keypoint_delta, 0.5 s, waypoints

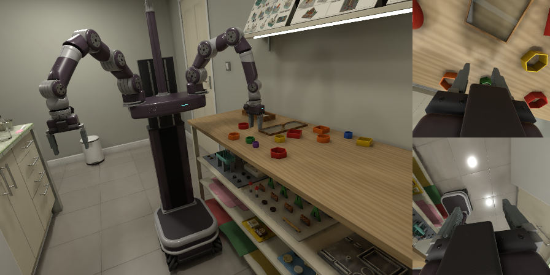R -546 289 832, 0 100 0, -93 0 -37, 94. L 240 410 1269, 0 100 1, 61 1 -80, 51. Base. Camera 478, -3 33 94, 100 10 0

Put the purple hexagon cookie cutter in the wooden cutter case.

R499500500501501500501501500 L468502359502500502495500495 B500500500
